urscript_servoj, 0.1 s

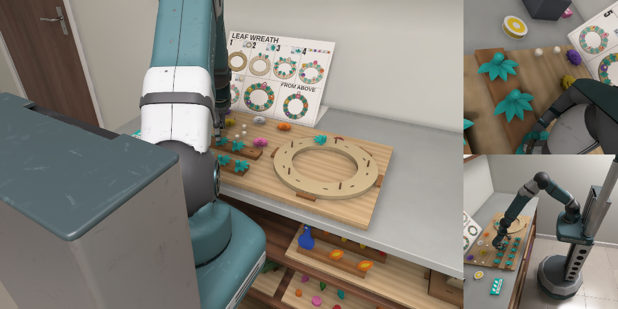R joints -29 44 100 13 0, 545 283 52, -21 -12 -97, 85 46 -24, 3, tips 15 33 124, 16 58 126, 7 43 68. Torso joints 642. Base. Camera -195 -259 595, 69 46 -56, 54 -84 -3
servoj([-0.5002, 0.7607, 1.7468, 0.2333, 0.0007])
rq_move(247)
set_thumb([0.015, 0.033, 0.124])
set_index([0.016, 0.058, 0.126])
set_middle([0.007, 0.043, 0.068])
set_torso([0.642])
set_base([0.000, 0.000, 0.0000])

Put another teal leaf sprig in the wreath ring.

servoj([-0.5006, 0.7565, 1.7473, 0.2371, 0.0011])
rq_move(255)
set_thumb([0.016, 0.038, 0.123])
set_index([0.017, 0.051, 0.124])
set_middle([0.007, 0.043, 0.065])
set_base([0.000, 0.000, 0.0004])
